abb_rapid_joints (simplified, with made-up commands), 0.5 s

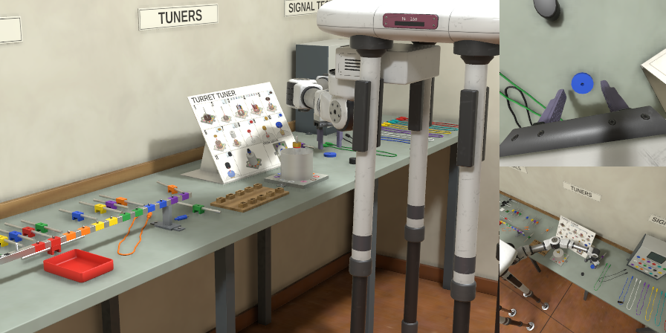R joints 29 89 93 50 88 87 130, 638 -553 41, 0 0 -100, 49 87 -1, 65. Torso joints 568. Base. Camera -783 1833 659, 58 -78 -24, -80 -60 -1
MoveAbsJ [29.0,89.2,93.1,50.3,88.4,86.9,130.3], v10, fine, tool0;
g_MoveTo 65.5;
Set_torso [568.0];
Set_base [0.0,0.0,0.0];

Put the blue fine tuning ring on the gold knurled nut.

MoveAbsJ [29.0,87.2,94.1,50.1,89.3,84.9,130.4], v60, fine, tool0;
g_MoveTo 54.7;
